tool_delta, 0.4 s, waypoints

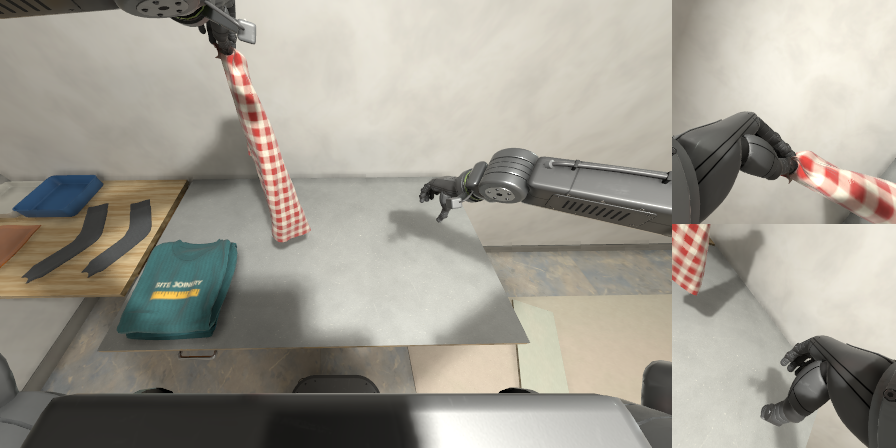R 239 418 376, 0 100 0, -31 0 95, 56, tips 12 5 104, 17 74 105, 3 73 105, -10 73 103, -23 75 92. L -176 107 457, -25 82 51, -16 49 -86, 0, tips 13 -30 105, 18 -42 105, 5 -40 106, -11 -38 102, -23 -40 91. Base. Head 0 52. Camera 1590, 0 79 61, 100 0 0

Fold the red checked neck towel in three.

R501499500500501500501t500500500i500500500r500500500l501500500 L501501500500501501500t505463479i498521489m500510494r500499500l500500500 B500500500
